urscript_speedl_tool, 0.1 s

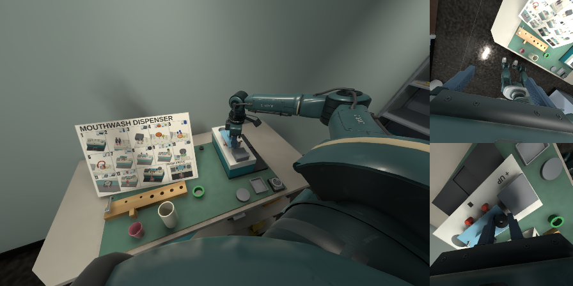R 90 450 505, 0 100 0, -17 0 -99, 27. L -436 -1 54, 0 100 0, 82 0 57, 110. Base. Head -35 42. Camera 619, 0 67 74, 100 0 0

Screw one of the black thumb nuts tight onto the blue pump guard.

speedl(in_tool([0.000, 0.000, 0.000, 0.01, 0.01, 2.08]), a=5) # right
rq_move(206) # right
speedl(in_tool([0.000, 0.000, 0.000, 0.00, 0.00, 0.00]), a=5) # left
rq_move(0) # left
set_base([0.000, 0.000, 0.00])
set_head([0.00, 0.00])
